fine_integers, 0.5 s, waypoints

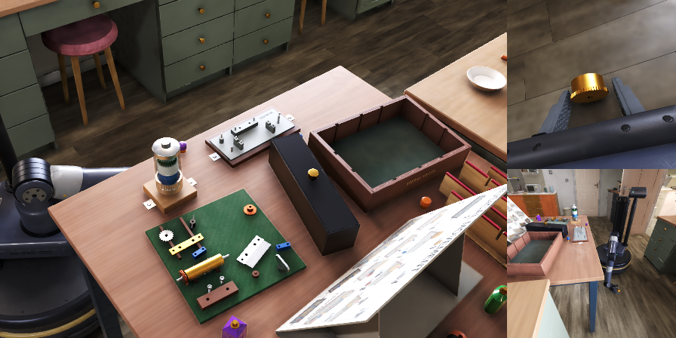R 473 256 24, -37 61 -70, 85 52 1, 58. Base. Camera 559 -1103 1745, 10 69 -72, 99 -9 5
47315,25616,2361,-11717,-21049,-4980,5799,0,0,0

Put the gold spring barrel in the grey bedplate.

46825,26228,2280,-14390,-25963,-1391,5799,-4,-23,-1
